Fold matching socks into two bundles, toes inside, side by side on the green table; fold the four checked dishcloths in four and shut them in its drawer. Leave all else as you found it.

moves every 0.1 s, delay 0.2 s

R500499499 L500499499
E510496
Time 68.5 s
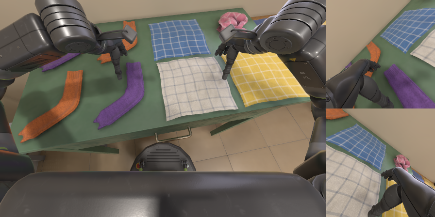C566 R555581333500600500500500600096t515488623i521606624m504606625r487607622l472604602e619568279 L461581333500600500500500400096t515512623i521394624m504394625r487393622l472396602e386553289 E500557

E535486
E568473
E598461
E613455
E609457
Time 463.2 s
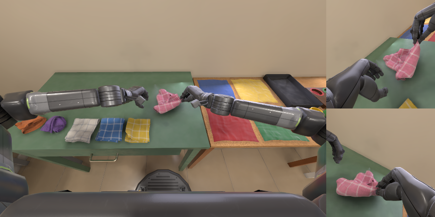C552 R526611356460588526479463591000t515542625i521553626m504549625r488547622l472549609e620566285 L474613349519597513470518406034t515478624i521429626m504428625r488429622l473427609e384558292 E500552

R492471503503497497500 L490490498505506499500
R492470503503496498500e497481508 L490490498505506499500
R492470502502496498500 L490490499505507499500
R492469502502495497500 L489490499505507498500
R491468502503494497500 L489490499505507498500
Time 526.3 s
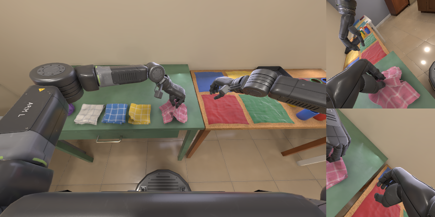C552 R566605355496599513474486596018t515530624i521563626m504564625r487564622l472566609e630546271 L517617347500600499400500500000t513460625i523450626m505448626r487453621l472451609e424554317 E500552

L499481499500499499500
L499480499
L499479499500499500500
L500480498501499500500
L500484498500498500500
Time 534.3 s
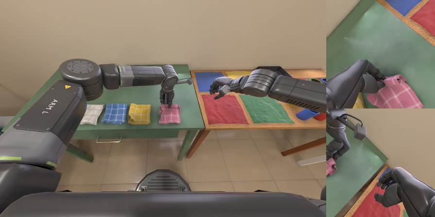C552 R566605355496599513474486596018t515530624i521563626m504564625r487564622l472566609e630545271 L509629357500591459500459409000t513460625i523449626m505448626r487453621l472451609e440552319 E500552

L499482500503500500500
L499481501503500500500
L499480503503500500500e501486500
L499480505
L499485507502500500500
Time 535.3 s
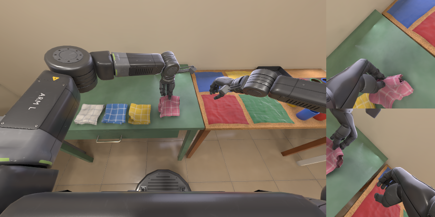C552 R566605355496599513474486596018t515530624i521563626m504564625r487564622l472566609e630545271 L509616364500594465500465406000t513460625i523449626m505448626r487453621l472451609e441546319 E500552

L499509517499500500500
L499509515
L499510513
L499511513500500499500
L499511513
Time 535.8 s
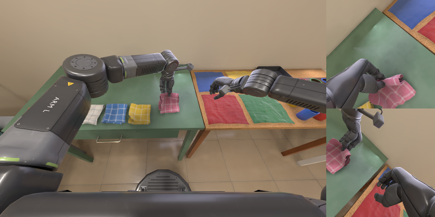C552 R566605355496599513474486596018t515530624i521563626m504564625r487564622l472566609e630545271 L509621373500593463500463407000t513460625i523449626m505448626r487453621l472451609e448551319 E500552

L499511512500500500500e515516497
L499511511e517519497
L499511510500500500500e517518496
L499509510e519513496
L499508509
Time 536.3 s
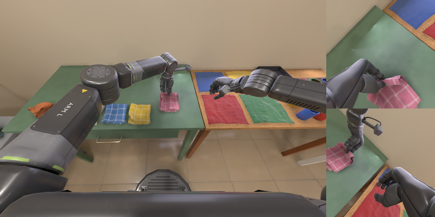C552 R566605355496599513474486596018t515530624i521563626m504564625r487564622l472566609e630545271 L509627379500593463500463407000t513460625i523449626m505448626r487453621l472451609e455560318 E500552

L499507508
L499507506
L499503504
hold
L499499499
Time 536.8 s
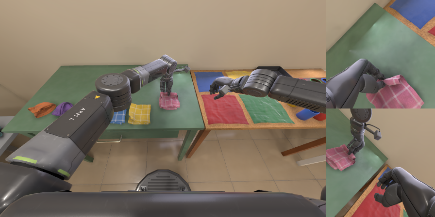C552 R566605355496599513474486596018t515530624i521563626m504564625r487564622l472566609e630545271 L509632384500593462500462407000t513460625i523449626m505448626r487453621l472451609e463563315 E500552

hold
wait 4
L499498498
hold
hold
hold
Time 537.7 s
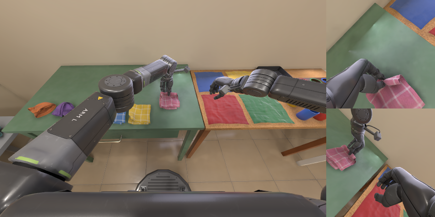C552 R566605355496599513474486596018t515530624i521563626m504564625r487564622l472566609e630545271 L509632384500593463500463407000t513460625i523449626m505448626r487453621l472451609e463563315 E500552

R497499497501500500500t500495500i500505500m500505500r500505500l500505500 L498491495501500500500
R494499494502501502500t500494500i500506500m500506500r500506500l500506500 L498484492
R493499492502501503500 L498478490502499500500
R493499492502501503500 L499477488503499500500e477492505
R493500492502501503500 L498475487504500500500
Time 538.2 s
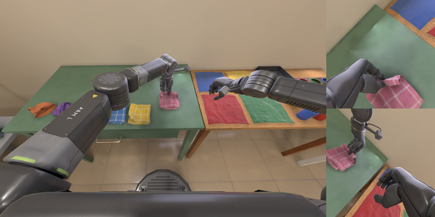C552 R564605353494599515475484596029t515525624i521569626m504569625r487569622l472571609e630546270 L509627382500593464500464407000t513460625i523449626m505448626r487453621l472451609e456560317 E500552

R492501492502501503500 L498473486504501500500
R492501492502501503500 L498471485504503500500
R492501491502501503500 L498471483504504500500
R493502491502502503500 L497472482504504500500
R492502491503502504500 L497473481504505499500
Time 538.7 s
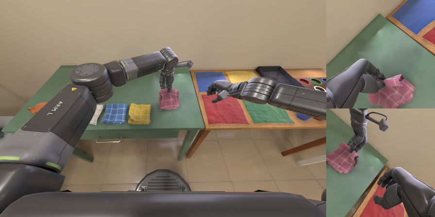C552 R561606350489598518478480595030t515525624i521569626m504570625r487570622l472572609e631548268 L509615376499596471498471404000t513460625i523449626m505448626r487453621l472451609e443553319 E500552

R491502490503502504500 L495477481504506499500
R490502490503502504500 L492481481503507500500
R490502490503502503500 L487483480502508500500e474488496
R489503489503502503500 L480483480502510499500
R489503488504502504500 L473485481502512499500
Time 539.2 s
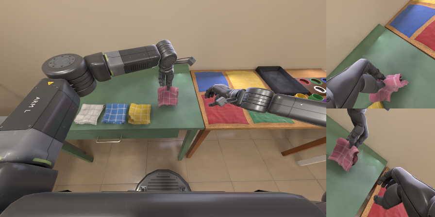C552 R557607346484596523483474595030t515525624i521569626m504570625r487570622l472572609e632551266 L506604367497597478488477403000t513460625i523449626m505448626r487453621l472451609e431547318 E500552

R488503488504502504500 L468485481502513499500
R488503488504502503500 L465488481502514500500
R488503489503502503500 L463489482501514500500
R488504489503502503500 L463491483501514499500e459497481
R488504489504502503500 L463492483501514499500
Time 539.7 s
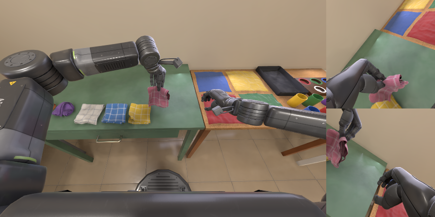C552 R551609340479593531488466593030t515525624i521569626m504570625r487570622l472572609e632554266 L490596357493598483465482408000t513460625i523449626m505448626r487453621l472452609e411545312 E500552

R488504489504502502500 L465495483500513500500
R488504489503502502500 L467496484500512500500
R489504490502502502500 L469497485499512500500
R489504491502502502500 L469497487500511500500
R489503492503501501500 L469498487500511501500
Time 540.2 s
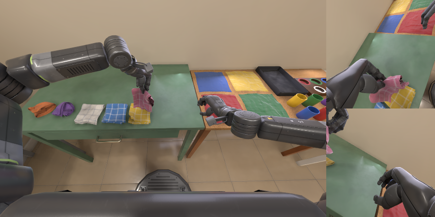C552 R546612336476590537493461592030t515525624i521569626m504570625r487570622l472572609e631559269 L473594350491599486445483418000t513460625i523450626m505448626r487453621l472452609e393545301 E500552

R489503492503501501500 L470498487500510500500
R490503491503501501500e494507509 L471498487499510500500
R490504492502502502500 L471498488499510500500
R491504493502502501500 L472498490500510500500e483499479
R491503493502501501500 L474499491500509500500
